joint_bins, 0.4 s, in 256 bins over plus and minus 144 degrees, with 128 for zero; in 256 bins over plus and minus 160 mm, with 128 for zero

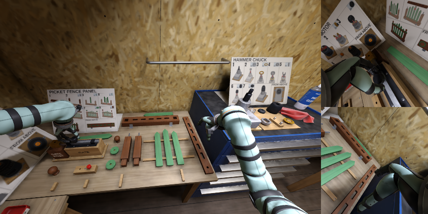R joints 26 32 7 126 79 -134 69, 469 -299 188, 0 0 -100, 100 0 0, 81, tips 13 -10 103, 18 89 104, 3 90 105. L joints 91 65 -98 80 114 -98 158, 559 365 138, 0 -24 -97, 4 -97 24, 35, tips 12 -15 105, 20 -63 106, 5 -63 105. Torso joints 236. Base. Camera 154 -14 614, 78 -14 -61, -16 -99 2

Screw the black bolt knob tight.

128 128 128 128 128 128 128 255 128 128 128 128 128 128 128 128 128 128 128 128 128 128 128 128 72 128 125 127 128 136 128 128 135 128 128 128 128 128
